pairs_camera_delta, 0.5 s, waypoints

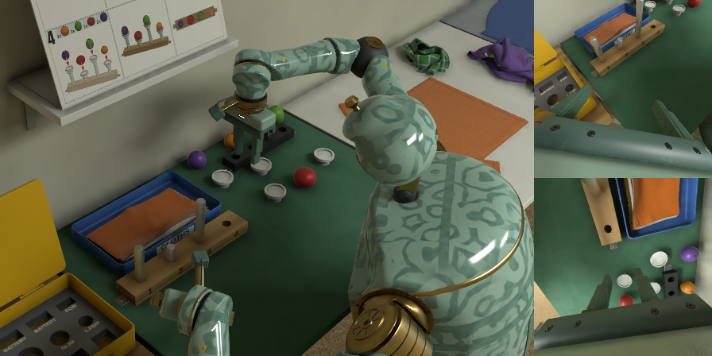R -44 -54 1727, -7 80 60, -74 -44 50, 40. L -141 229 1402, -23 10 97, 94 27 19, 110. Base. Camera 1172, 7 -79 -60

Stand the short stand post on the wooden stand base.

R: position x=+55 y=-91 z=+169 rotation rx=+0.3 ry=+0.2 rz=-0.2 | L: position x=+0 y=+0 z=+0 rotation rx=-0.1 ry=+0.0 rz=+0.0 grip=+1 | base forward=+0 left=+0 turn_left=+0.0
